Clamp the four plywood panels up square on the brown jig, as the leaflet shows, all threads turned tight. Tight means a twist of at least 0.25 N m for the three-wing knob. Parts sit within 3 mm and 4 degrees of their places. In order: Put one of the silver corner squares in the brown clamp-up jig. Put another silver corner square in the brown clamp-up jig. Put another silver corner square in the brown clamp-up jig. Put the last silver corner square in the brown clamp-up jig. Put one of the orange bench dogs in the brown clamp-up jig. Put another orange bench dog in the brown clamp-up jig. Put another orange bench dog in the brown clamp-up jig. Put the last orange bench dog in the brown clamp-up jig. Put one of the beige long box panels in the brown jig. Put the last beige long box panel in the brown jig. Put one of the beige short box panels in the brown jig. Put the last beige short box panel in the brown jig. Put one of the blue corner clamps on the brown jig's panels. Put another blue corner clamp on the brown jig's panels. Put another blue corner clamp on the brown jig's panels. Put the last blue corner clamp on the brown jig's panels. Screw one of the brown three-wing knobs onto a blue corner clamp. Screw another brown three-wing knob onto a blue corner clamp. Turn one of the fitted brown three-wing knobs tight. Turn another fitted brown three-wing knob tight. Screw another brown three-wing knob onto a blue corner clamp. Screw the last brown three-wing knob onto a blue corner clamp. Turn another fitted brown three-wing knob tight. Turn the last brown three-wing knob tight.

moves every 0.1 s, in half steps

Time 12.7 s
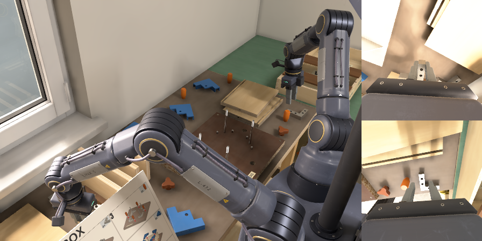C537 R622712572511599491567500574036e622604517 L429713416503599514402500521017e491612392

L506398502500506500500
L510400503500506500500
L512402504501508498500
L515402506501512498500
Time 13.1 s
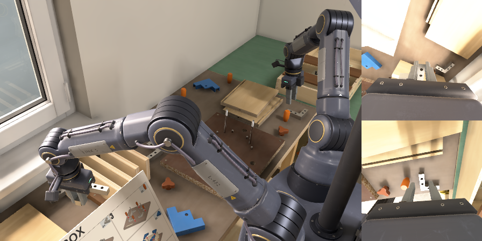C537 R622712572511599491567500574036e622604517 L430691417503599513404500526017e499604389

L520402510500516500500
L529404514500522500500
L537410517500530500500
L552426523500542500500
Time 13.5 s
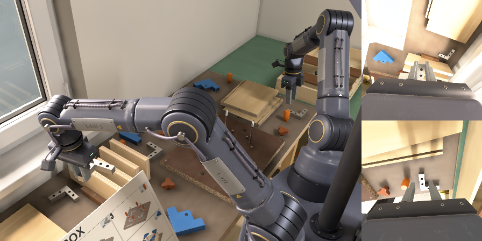C537 R622712572511599491567500574036e622604517 L436670420505599513409499542017e506597387

L568444533501554498500
L582468540501566498500
L590490544498572499500
L590500544498572499500
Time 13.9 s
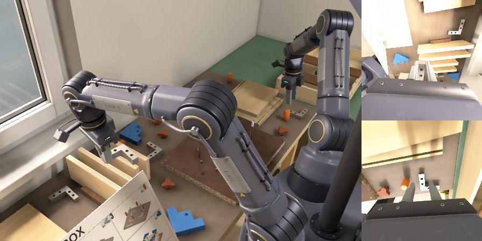C537 R622712572511599491567500574036e622604517 L453663429510599508439500580017e514592384

L588500542501572498500
L590500543501574498500
L588500542501574498500
L586500541500572500500
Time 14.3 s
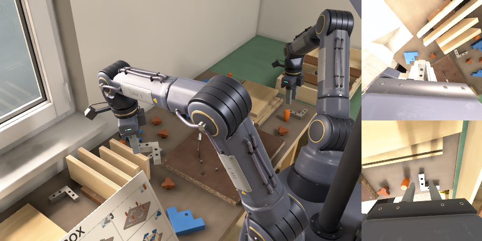C537 R622712572511599491567500574036e622604517 L473663439514599501491500600017e519589383

L588500542500572500500
L586500541501572498500
L586500541501572498500
L588500542500574500500
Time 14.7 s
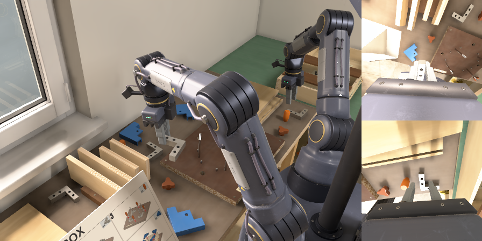C537 R622712572511599491567500574036e622604517 L492663449512599494546499589017e522588385

L584500542498572499500
L585500543500572497500
L585502543501572498500
L584500542500572500500
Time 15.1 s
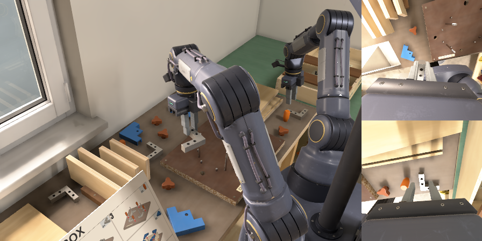C537 R622712572511599491567500574036e622604517 L511664459507599488587499550017e524588391

L585500543500572500500
L587500544500574500500
L582502543500572500500
L584506544501570498500
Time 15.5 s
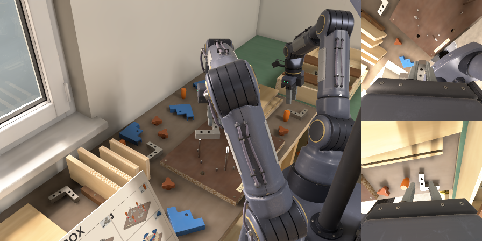C537 R622712572511599491567500574036e622604517 L530664469499599486600500496017e527589401

L581514545501568498500
L573536539500564500500
L561558532500554500500
L546576522501540498500
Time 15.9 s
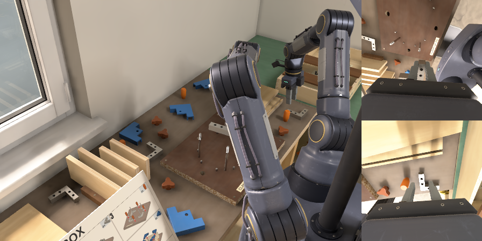C537 R622712572511599491567500574036e622604517 L546673478493599487586499450017e530593413

L528586513503524500500
L514594505502512501500
L506596499500504500500
L502600497
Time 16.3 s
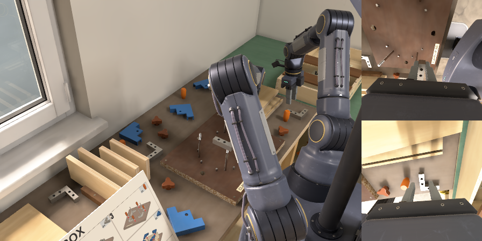C537 R622712572511599491567500574036e622604517 L550693480492599488580499439017e529598422

L500596497e491536546
L500582497
L500572497
L500550497
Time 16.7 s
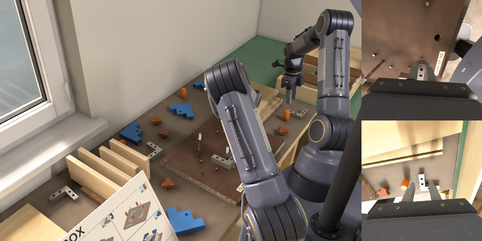C537 R622712572511599491567500574036e622604517 L550712480492599488580499440017e528605431

L501534498
L501514498
L500502497
hold
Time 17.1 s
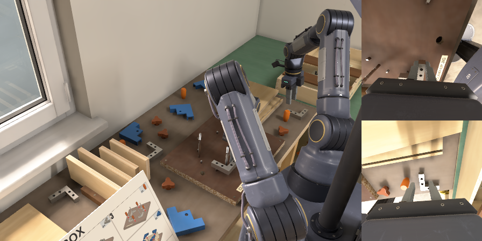C537 R622712572511599491567500574036e622604517 L550717480492599489580499440017e529607434

hold
hold
L501502498
L501506498502500501500
L501506498
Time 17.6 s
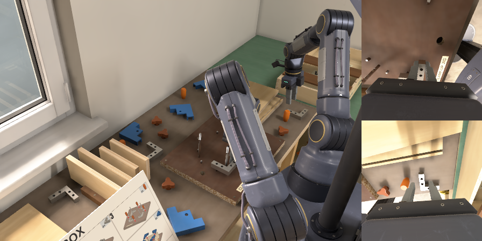C537 R622712572511599491567500574036e622604517 L550718480492599489580500440017e529608434

L501506498
L500508497499498502500
L500508497
L500508500
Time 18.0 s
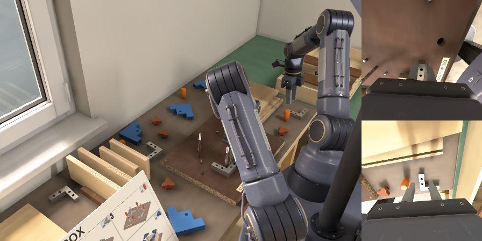C537 R622712572511599491567500574036e622604517 L550720480491599488580500441017e530609436

L500508500
L498508499
L498506499
L498504499
hold
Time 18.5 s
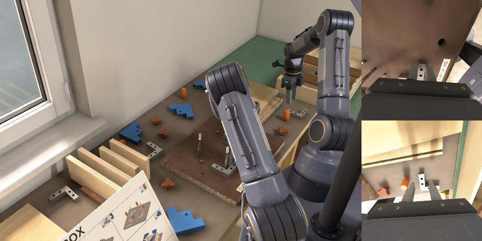C537 R622712572511599491567500574036e622604517 L550722480492599488580500440017e529610436

hold
L500498497500500500500
hold
hold
hold
L501498498500500500513
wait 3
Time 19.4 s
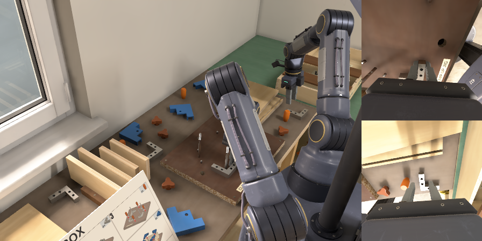C537 R622712572511599491567500574036e622604517 L550722480492599488580499441027e529610436

hold
L500500497
R501504496 L500492497502500501500
R502516497 L500476497
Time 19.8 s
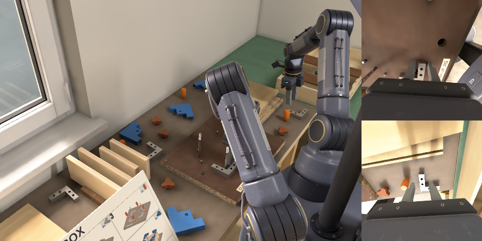C537 R622713572511599491567500574036e622604517 L550720480491599489580500441030e529609436

R502528497502498501500 L498452499
R502538497 L497426498
R502542497 L494410495503498500524
R501542496 L488404493503496500500
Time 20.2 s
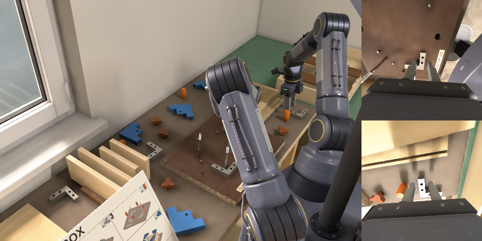C537 R622722571510599491566500575036e621607521 L549704480492599490581501441030e529602428

R501536496 L477406491501494498500
R502526497 L464412488501488498500
R502514497500500500471 L449426485504484498500
L432446477505480496500
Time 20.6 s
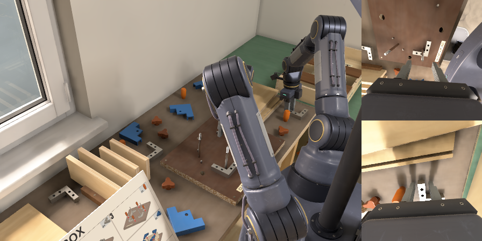C537 R623727571510599491566500575036e621611524 L540686478494600492586501450054e526595415

L417468474508474496500
L413490473508472496500
L409502473508472496500
L407506474510472497500
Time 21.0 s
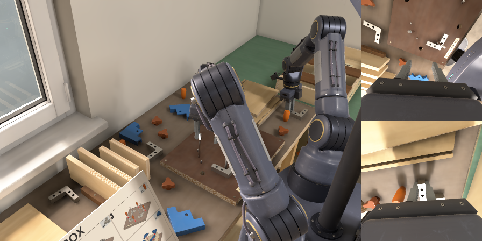C537 R623727571510599491566500575018e621611524 L520684472499600497595500469054e519593404

L409506473510472497500
L407506471510470500500
R500490497 L410506474510472500500
R500472497 L407506474510472500500
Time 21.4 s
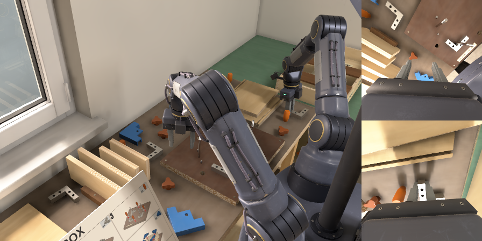C537 R623726571510599491566500575018e621610523 L499686467500600505600500490054e515593395

R496448495500502500500 L407504474510472500500
R488422489500506500500 L406504473510470500500
R476410482500510500500 L406504473509470502500
R463416473500516500500 L407506471509472502500
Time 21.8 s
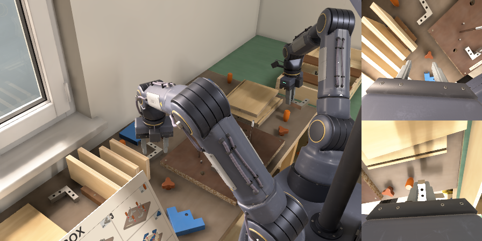C537 R619710568509599491571500571018e622602515 L478687461498599511599500513054e510595391

R450426466500520500500 L407506474510472503500
R438434457500526500500 L405506475510472503500
R430444451500530500500 L406504473509472504500
R426456448498530499500 L406504473509472504500
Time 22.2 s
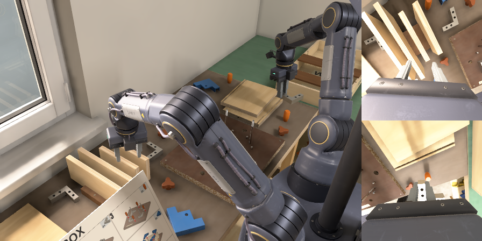C537 R604696559507599489584500555018e621594505 L457689456493598518594501534054e505598388

R425458447500530500500 L406504473509470504500
R425460450500530500500 L407506474509472504500
R425458447499532502500 L404504472510472507500
R423458449499532502500 L404506472510472507500
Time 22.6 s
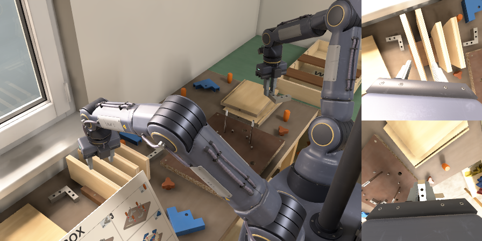C537 R588688548505599488594500534018e621590498 L436690450485596522584501554054e499603388

R425458447500532500500 L404508472508472506500
R423458449500532500500 L406516473507472508500
R423458449499532502500 L415530474507474508500
R423458449499532502500 L432552477505478506500
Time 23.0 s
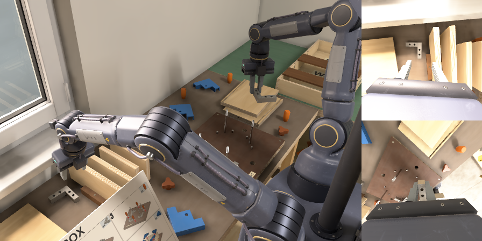C537 R571679537501599487599500510018e620588494 L416696445477594523572501569054e492611390

R425460450500532500500 L453568486504484505500
R425460450500532500500 L479572495
R428460450500532500500 L497560498
R426458448499532502500 L503544500
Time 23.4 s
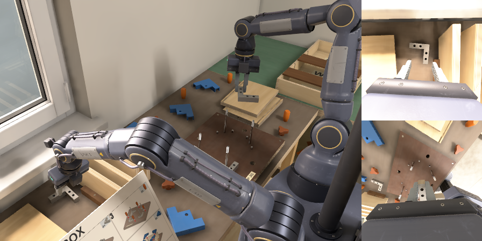C537 R556671527499599487599500489018e618587492 L412709444474594523568501573054e486619392

R423458449499532502500 L503526500
R425460450500532500500
R425460450500532500500 L504502498
R423460449500532500500
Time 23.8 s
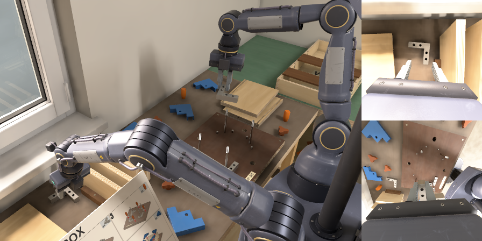C537 R539662516496599488594500465018e611587491 L412713444474594523568501573054e486620392

R427476451499532502500
R430506451499532502500
R439538458500526500500
R455568470500520500500
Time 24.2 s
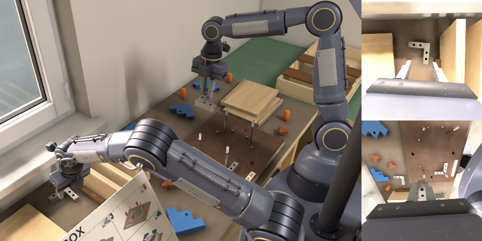C537 R522665505493599489583500444018e601588490 L412713443474594523568501573054e486620392

R475586484499512502500
R489596492499506502500
R497598498
R503598500
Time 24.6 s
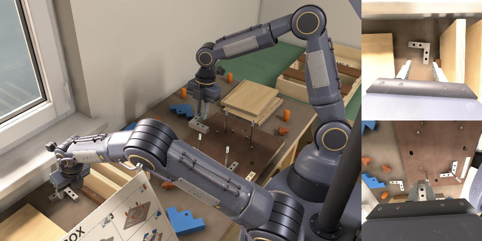C537 R519687503493599489580500440018e592591492 L412713443474594523568501573054e486620392

R503596500
R503596500
R503590500e459532525
R503582500
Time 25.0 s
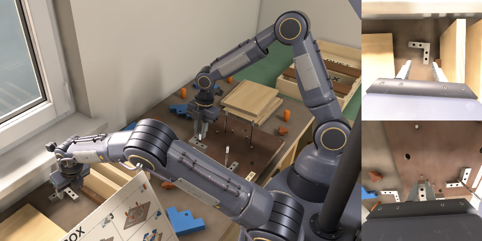C537 R519708503493599489580499440018e583597496 L412713443474594523568501573054e486620392

R503566500
R503542500
R503524500
R502508501
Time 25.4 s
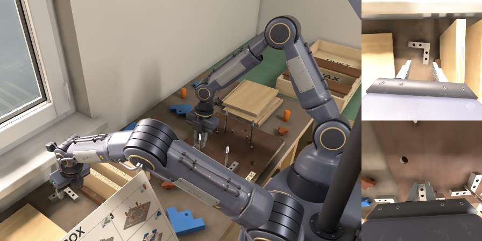C537 R519717503492599489580500440018e577602499 L412713443474594523568501573054e486620392

R503502500
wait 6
R503498500
R503502500
R502506501
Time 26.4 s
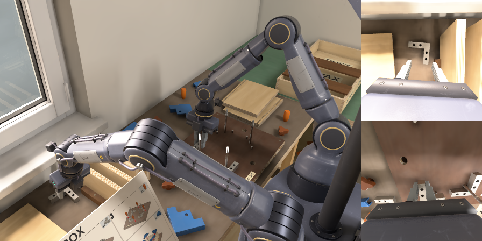C537 R519717503492599489580500440018e577602499 L412713443474594523568501573054e486620392

R502508501499502502500
R500508500
R501508498
R503508500
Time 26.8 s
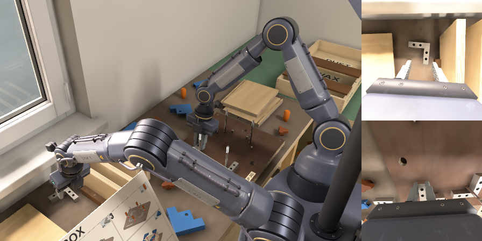C537 R519719503492599489580500440018e576603500 L412713443474594523568501573054e486620392

R504508501
R504508501
R504508501
R504506501
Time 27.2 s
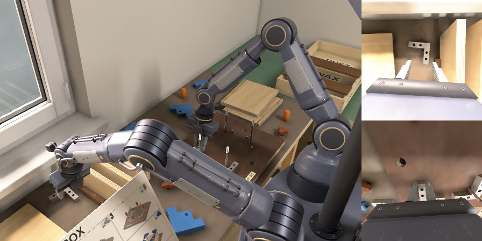C537 R519721503491599489580500440018e575604500 L412713443474594523568501573054e486620392

hold
hold
R503498500500500500500
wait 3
R503498500500500500513
hold
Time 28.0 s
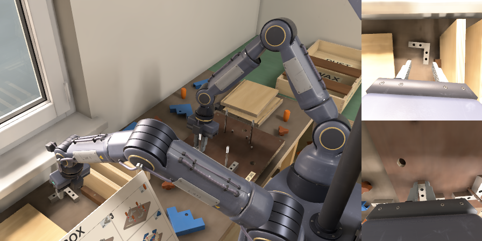C537 R519722503491599489580500440018e575604500 L412713443474594523568501573054e486620392

hold
hold
R500496500 L502502501
R502482501 L499518504501500498500
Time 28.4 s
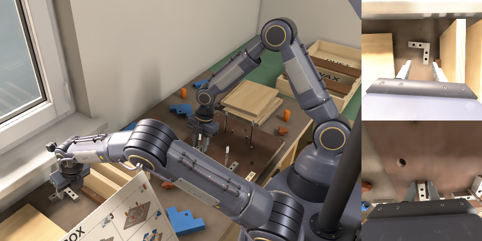C537 R519721503491599489580500440031e575604500 L412714444474594523568501573054e486620392

R504464505 L498536506
R508444516501500498500 L498548506
R515430531504500498500 L498548506500500500500
R521430545504502498500 L498538503
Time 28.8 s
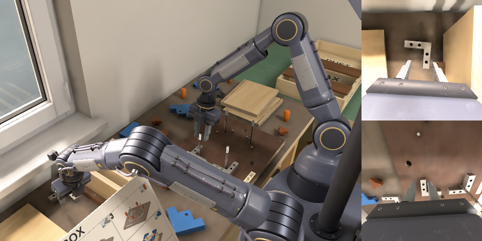C537 R521708508492599491579501439031e582599498 L411724445475594523568500573054e482627395

R525434558505504496540 L499526502500500500460
R525442563504504495540 L502510501500500500460
R527446565504502495540 L502500501502500501460
R531448570506502495540
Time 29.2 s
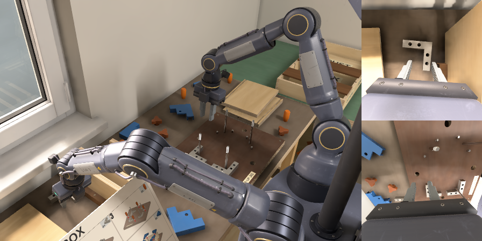C537 R527696522495600494578500438036e590595498 L411727445475594524568500573043e481629395

R531450570506504495540 L501498498500500500460
R531452570505504496540 L501498498500500500470
R529454566505504496530
R525460558505502496500
